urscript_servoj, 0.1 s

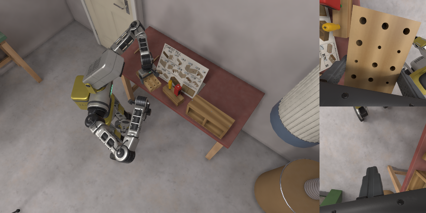R joints 109 45 -83 122 112 -100 93, 328 -143 351, 0 0 -100, 22 98 0, 0. L joints 118 45 -95 122 115 -93 25, 331 143 348, 0 0 -100, -79 -62 0, 90. Torso joints 475. Base. Camera 469 -654 1580, -4 43 -90, 100 5 -2
servoj([1.8977, 0.7783, -1.4479, 2.1292, 1.9608, -1.7431, 1.6227]) # right
rq_move(255) # right
servoj([2.0656, 0.7859, -1.6498, 2.1251, 2.0120, -1.6204, 0.4324]) # left
rq_move(47) # left
set_torso([0.475])
set_base([0.000, 0.000, 0.0000])

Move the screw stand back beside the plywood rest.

servoj([1.8949, 0.7776, -1.4493, 2.1219, 1.9591, -1.7439, 1.6158]) # right
servoj([2.0615, 0.7797, -1.6490, 2.1142, 2.0101, -1.6213, 0.4193]) # left
rq_move(70) # left
set_base([0.004, 0.000, 0.0103])
